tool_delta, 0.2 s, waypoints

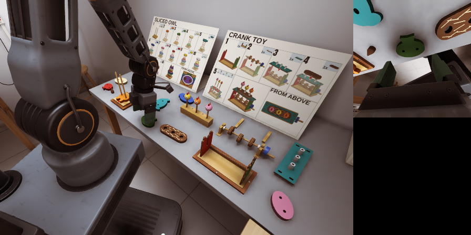R -136 422 498, -14 98 -10, 59 0 -81, 84. Base. Camera 1227, -1 67 75, 100 2 0

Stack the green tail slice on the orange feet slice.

R501500505500500500500 B500500500
